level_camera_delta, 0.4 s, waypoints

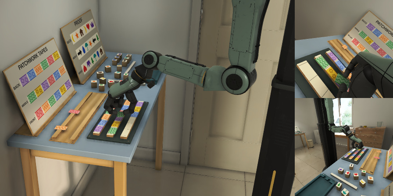R -93 724 1347, -3 100 2, -100 -3 -7, 9, tips 22 35 128, 24 74 130, 8 52 84, -13 50 75. Base. Camera 1565, 1 43 90, 100 -3 0

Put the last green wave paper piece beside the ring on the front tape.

R548516504497530497499t500500499i500499500m500500500r500500500 B500500500
